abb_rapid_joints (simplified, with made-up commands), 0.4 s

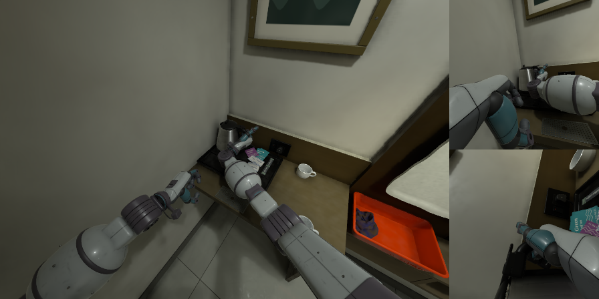R joints 61 -1 -39 48 100 63 31, 992 -86 939, 95 7 30, 13 -98 -16, 0, tips 84 118 98, 32 47 74, 7 54 69. L joints 16 44 -21 135 14 -45 57, 555 127 909, 33 -47 -82, -93 0 -37, 20, tips 24 -30 133, 25 -87 135, 9 -54 93. Torso joints 496. Base. Head 2 42. Camera 189 3 1470, 74 3 -67, 4 -100 0
T_ROB_R: MoveAbsJ [61.4,-1.0,-38.6,48.0,100.4,62.8,30.8], v10, fine, tool0;
T_ROB_R: g_MoveTo 0.0;
T_ROB_R: Set_thumb [84.0,117.5,98.3];
T_ROB_R: Set_index [31.8,47.4,74.0];
T_ROB_R: Set_middle [7.4,53.9,69.3];
T_ROB_L: MoveAbsJ [15.5,44.5,-21.3,134.8,13.8,-45.3,57.1], v10, fine, tool0;
T_ROB_L: g_MoveTo 19.9;
T_ROB_L: Set_thumb [24.2,-30.1,133.0];
T_ROB_L: Set_index [25.3,-86.5,134.9];
T_ROB_L: Set_middle [8.5,-54.3,93.5];
Set_torso [496.0];
Set_base [0.0,0.0,0.0];
Set_head [2.1,42.0];

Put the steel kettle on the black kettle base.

T_ROB_R: MoveAbsJ [65.0,-1.6,-44.4,39.9,103.2,64.8,37.0], v100, fine, tool0;
T_ROB_R: Set_thumb [82.9,117.8,98.8];
T_ROB_R: Set_index [32.0,48.9,73.1];
T_ROB_R: Set_middle [7.6,56.9,65.8];
T_ROB_L: MoveAbsJ [15.9,44.4,-21.6,134.3,14.1,-45.2,57.0], v10, fine, tool0;
T_ROB_L: g_MoveTo 19.6;
T_ROB_L: Set_thumb [24.0,-30.1,133.0];
T_ROB_L: Set_index [25.3,-86.4,134.7];
T_ROB_L: Set_middle [8.6,-54.4,93.5];
Set_base [-0.1,-0.1,0.0];
